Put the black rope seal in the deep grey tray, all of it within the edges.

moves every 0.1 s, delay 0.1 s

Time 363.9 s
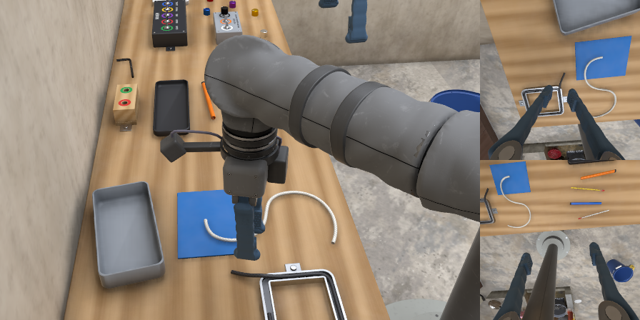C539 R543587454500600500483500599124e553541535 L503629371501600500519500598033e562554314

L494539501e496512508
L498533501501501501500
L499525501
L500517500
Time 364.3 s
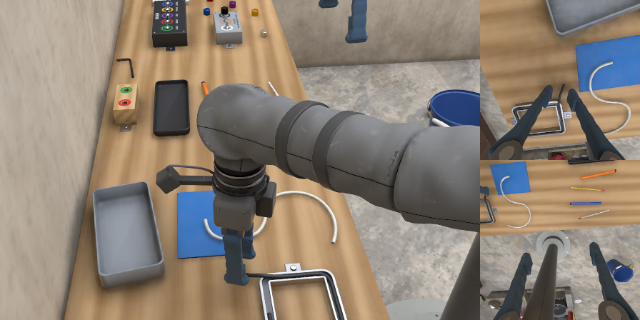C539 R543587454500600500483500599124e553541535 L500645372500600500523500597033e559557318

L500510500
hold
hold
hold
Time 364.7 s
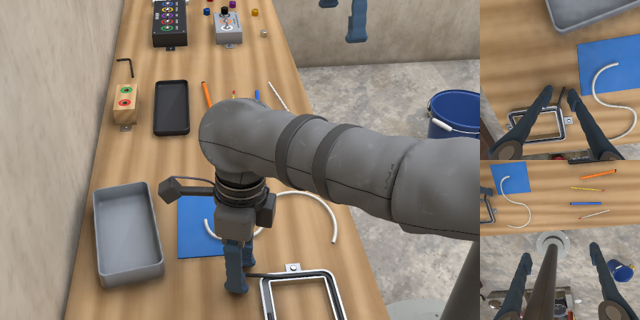C539 R543587454500600500483500599124e553541535 L500649372500600500524500597033e559559319

hold
L499502500
L499505501
L499507501
L500507502
L500507501
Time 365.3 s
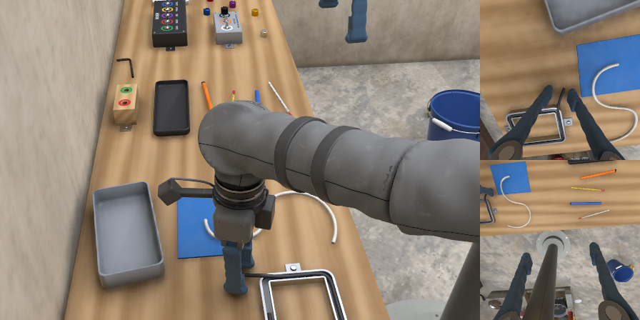C539 R543587454500600500483500599124e553541535 L499650372500600500524500597033e559560319

L500500500
hold
hold
hold
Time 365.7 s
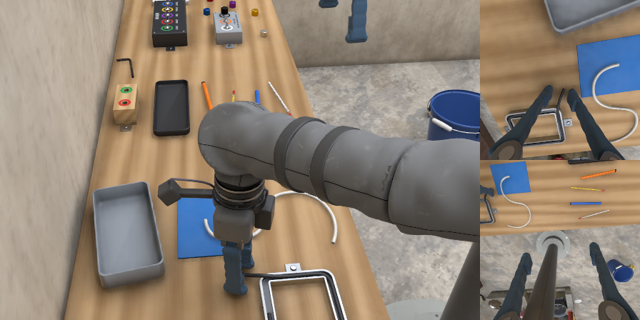C539 R543587454500600500483500599124e553541535 L499650372500600500524500597033e559560319

hold
hold
L500500500500500500467
hold
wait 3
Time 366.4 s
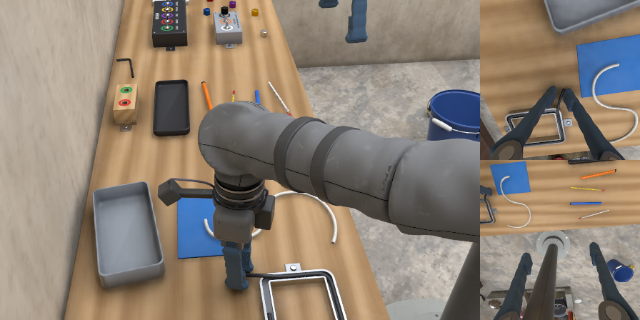C539 R543587454500600500483500599124e553541535 L499650372500600500524500597006e559560319

hold
L501498499
L501495499
L501488497
L501478493500499500500
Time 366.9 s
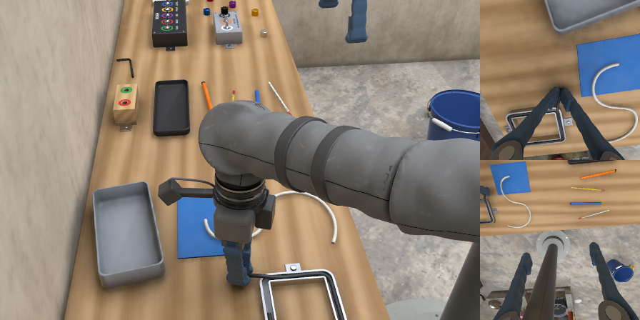C539 R543587454500600500483500599124e553541535 L500649372500600500524500597004e559559319

L501467487500497500500
L503457480500495499500
L504448473500492499500
L505441467500488500500
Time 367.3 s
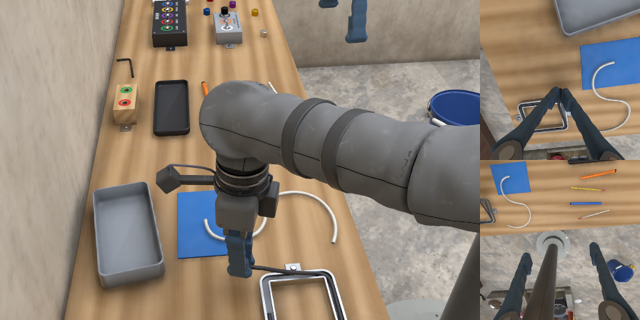C539 R543587454500600500483500599124e553541535 L500639368499600500521500598004e562553315

L505436463500484500500
L506435461500480501500
L506434460501479502500
L507434461501478503500
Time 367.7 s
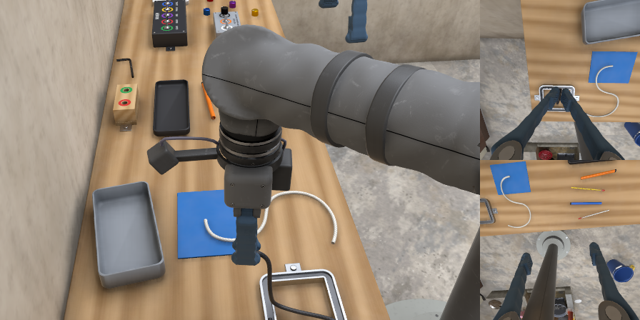C539 R543587454500600500483500599124e553541535 L501620357499600500506500600004e569542305

L506434464501478503500
L506434469501478504500
L505435475502479505500
L504435481502479506500
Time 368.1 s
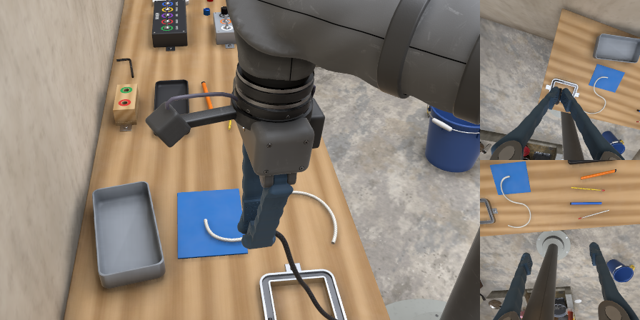C539 R543587454500600500483500599124e553541535 L504594342493600501476497597004e579532298

L503435488503480506500
L501436494503482506500
L498440499503485507500
L493448504502489507500
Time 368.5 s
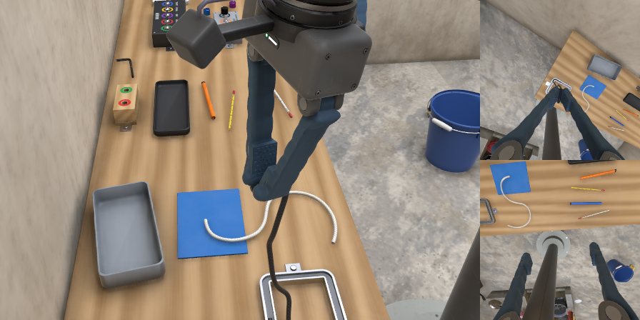C539 R543587454500600500483500599124e553541535 L505570337485599503453491588004e585524295

L486457509502493507500
L480467513502496508500
L474478518501498508500
L468488522501500508500
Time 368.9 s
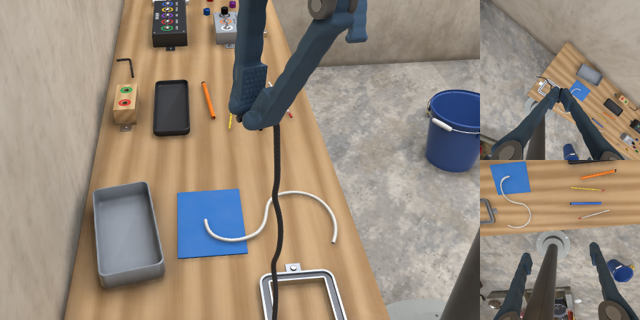C539 R543587454500600500483500599124e553541535 L501554340476597503445484582004e584518298

L462494527501500508500
L455498530501500508500
L450500534501500508500
L446500537501500508500
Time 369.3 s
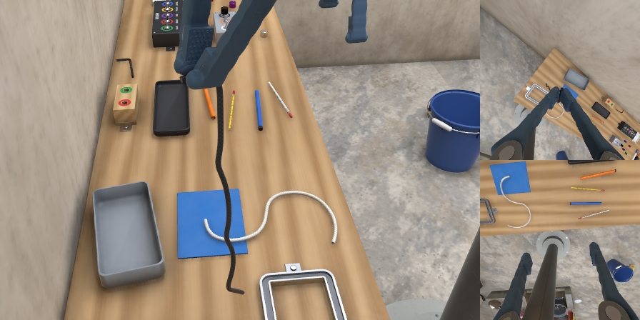C539 R543587454500600500483500599124e553541535 L488550349468595504446478581004e576517305

L444500538500500508500
L445500537500500507500
L449500535500500507500
L454500532501500506500
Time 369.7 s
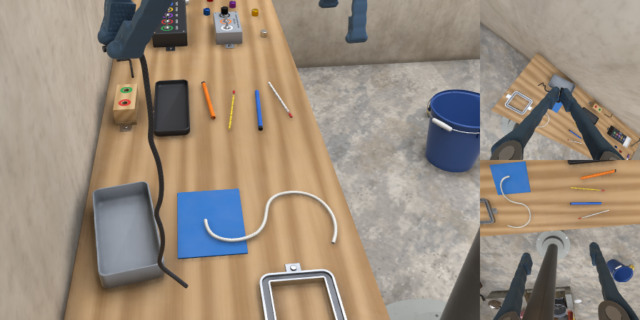C539 R543587454500600500483500599124e553541535 L469550362461592505448473581004e564517320

L460500528501500505500
L466500523500500504500
L472500519
L478500514
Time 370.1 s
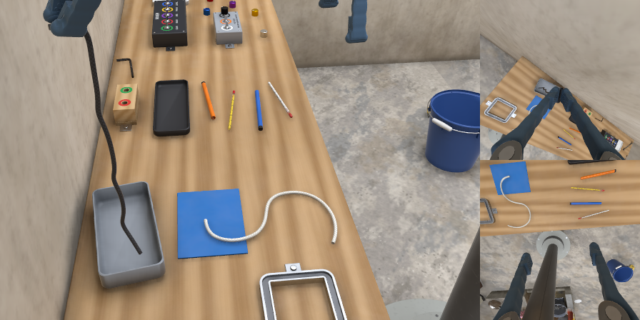C539 R543587454500600500483500599124e553541535 L454550373456590506450470581004e555517335

L484500510
L489500506500500501500
L494500503
hold
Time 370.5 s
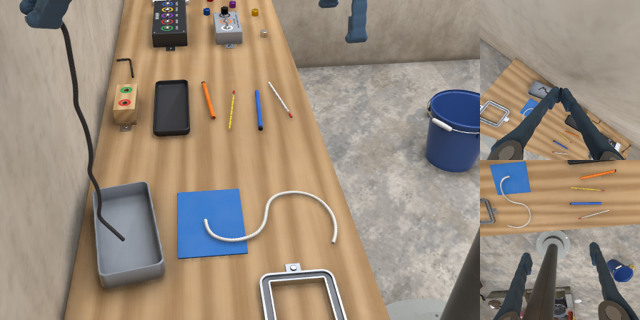C539 R543587454500600500483500599124e553541535 L448550377455589506450470581004e552517345

L499500501
hold
hold
hold
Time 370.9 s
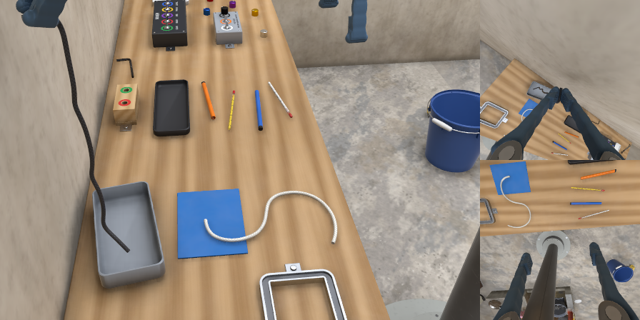C539 R543587454500600500483500599124e553541535 L447550378455589506450469581004e551518346

hold
hold
hold
hold
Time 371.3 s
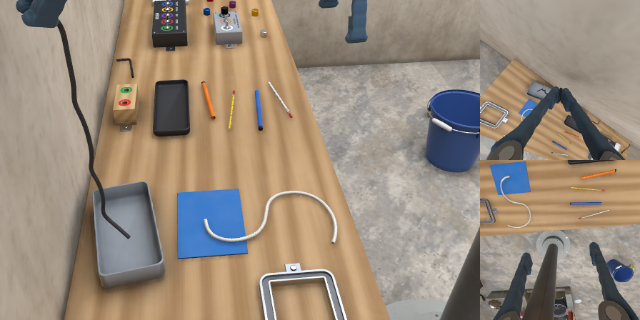C539 R543587454500600500483500599124e553541535 L447550378455589506450469581004e551518346

hold
hold
hold
hold
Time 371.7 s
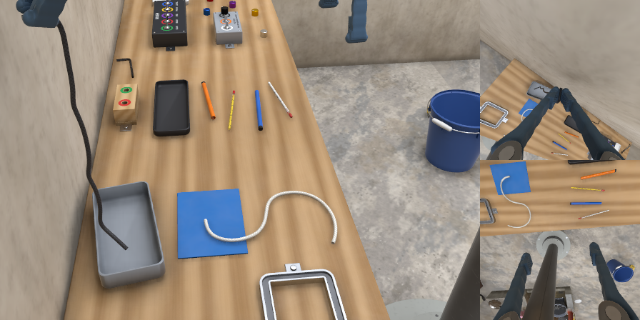C539 R543587454500600500483500599124e553541535 L447550378455589506450469581004e551518346

hold
hold
hold
hold
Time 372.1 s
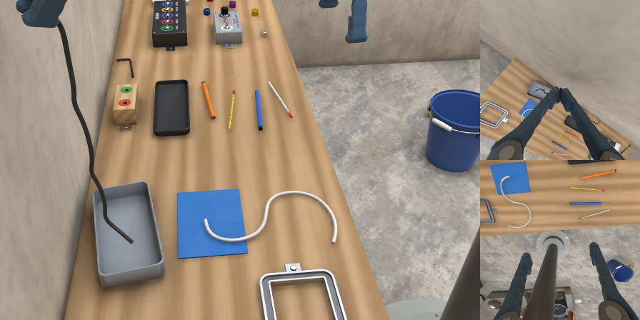C539 R543587454500600500483500599124e553541535 L447550378455589506450469581004e551518346

hold
hold
hold
hold
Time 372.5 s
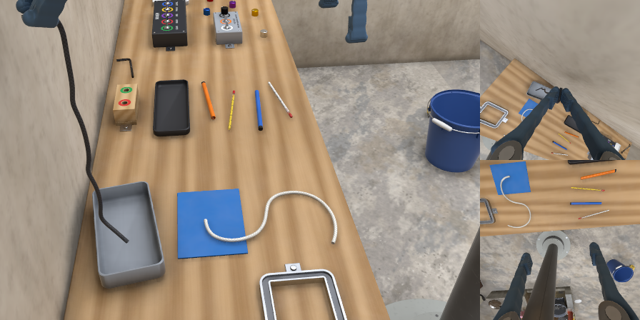C539 R543587454500600500483500599124e553541535 L447550378455589506450469581004e551518346

hold
hold
hold
hold
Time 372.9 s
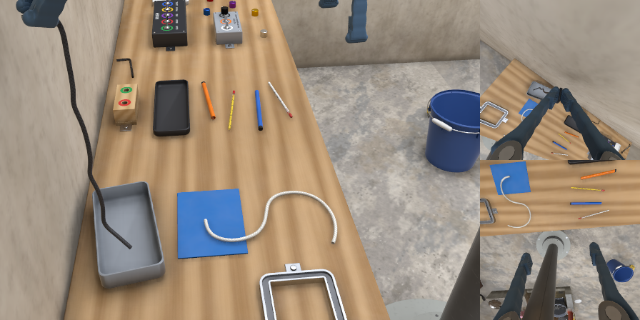C539 R543587454500600500483500599124e553541535 L447550378455589506450469581004e551518346

hold
hold
L501506499
L502513499
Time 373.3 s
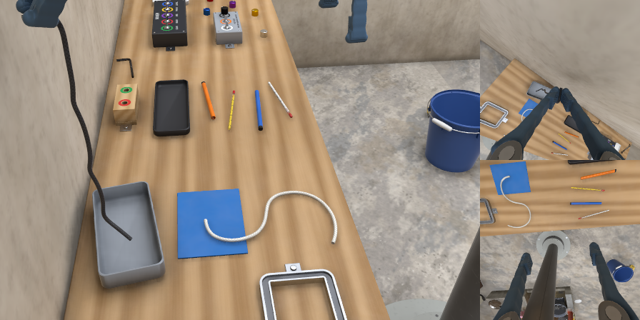C539 R543587454500600500483500599124e553541535 L447550378455589506450469581004e551518346

L502526499
L502536499e499524480
L500545501
L498549504
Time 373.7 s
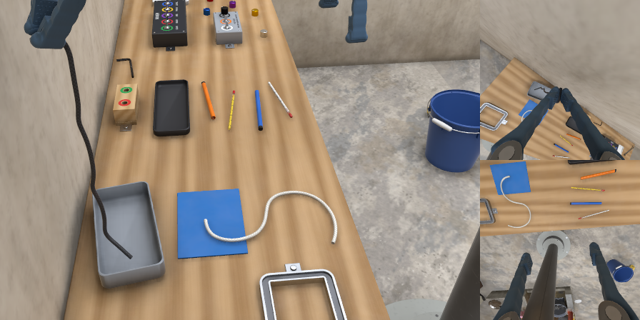C539 R543587454500600500483500599124e553541535 L448558377455589506450469581004e551522342

L494549511
L489546519501499500500
L486543526
L486542529501498500500
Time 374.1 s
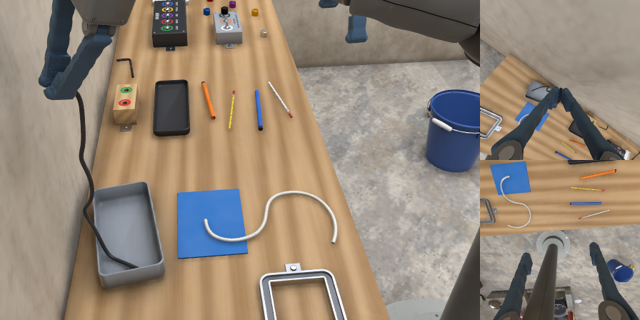C539 R543587454500600500483500599124e553541535 L446575380455589506450469581004e549532341

L490543528501498499500
L496544526501498498500
L504545523501497496500
L511546521501497495500
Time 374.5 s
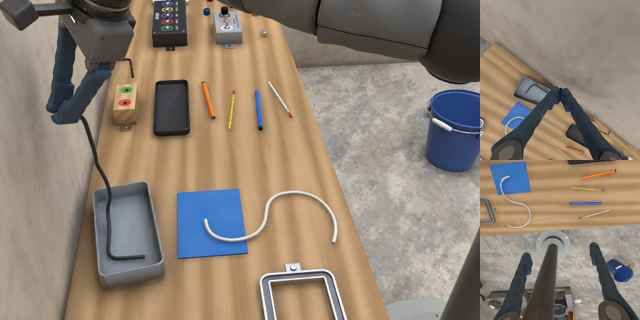C539 R543587454500600500483500599124e553541535 L442591390456590506447469579004e546540350

L515548515501497494500
L518549509501497494500
L519548499501497494500
L519547489501496495500
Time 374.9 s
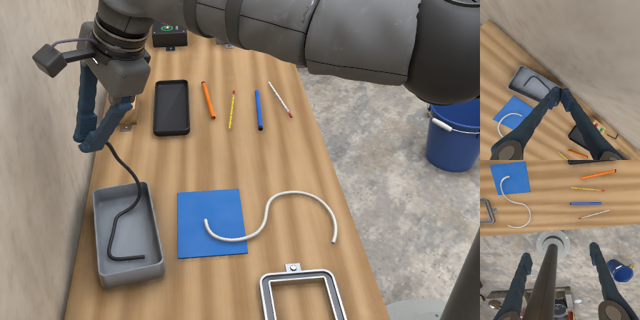C539 R543587454500600500483500599124e553541535 L447607396462592505442472577004e545547353

L517546480501497496500
L515544475501497497500e508526477
L512542472501497497500
L510540471501497497500
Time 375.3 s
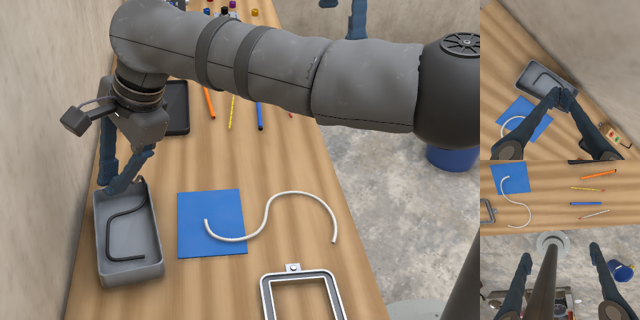C539 R543587454500600500483500599124e553541535 L453624391467594505438474574004e547556346

L507537475500497498500
L504535481500497499500
L501530489
L499526494
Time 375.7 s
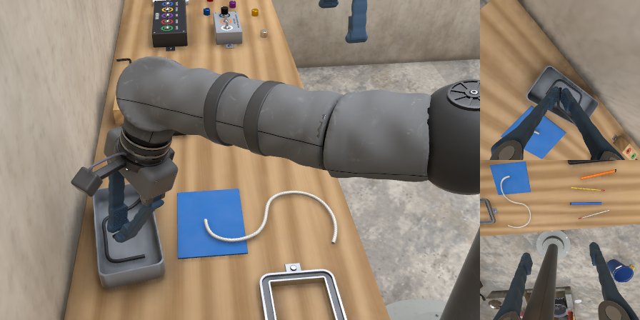C539 R543587454500600500483500599124e553541535 L456638382469595504434476572004e549563341

L498519498
L498514499
L498507499500499501500
hold
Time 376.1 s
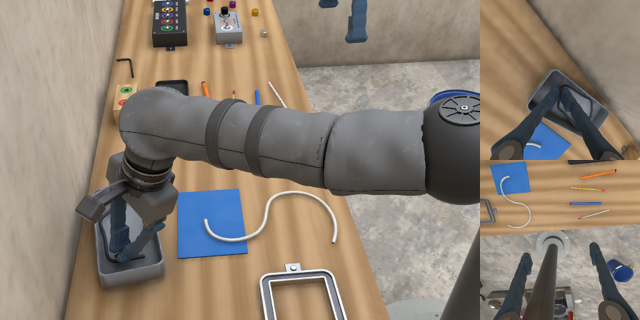C539 R543587454500600500483500599124e553541535 L455645380469595504434476571004e550567343

hold
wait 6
L500500500500500500521
hold
hold
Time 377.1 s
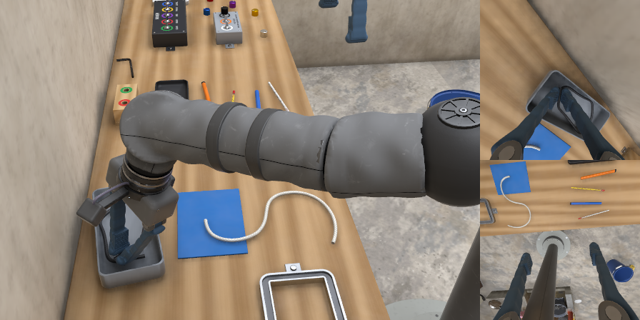C539 R543587454500600500483500599124e553541535 L455646380469595504433475570004e550568343

hold
hold
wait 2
L500496500
L500491500
